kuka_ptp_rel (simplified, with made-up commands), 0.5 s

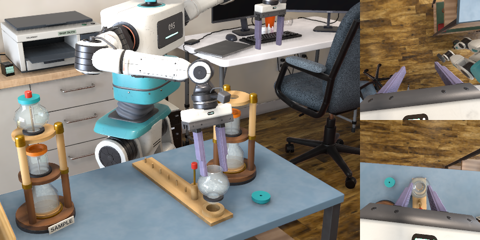R joints 114 69 -119 87 -94 76 57, 514 -509 144, 20 -17 -97, -64 -77 0, 48. L joints 118 71 -98 105 -76 106 2, 401 381 258, 0 1 -100, -54 -84 0, 100. Torso joints 391. Base. Camera 950 -1609 779, -40 83 -39, 90 43 -2

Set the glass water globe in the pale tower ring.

R: PTP_REL {A1 9.96, A2 -3.23, A3 4.84, A4 -0.78, A5 3.99, A6 14.31, A7 -0.01}
R: GRIP(39.5)
L: PTP_REL {A1 -0.05, A2 0.07, A3 -0.03, A4 0.06, A5 -0.04, A6 -0.07, A7 -0.02}
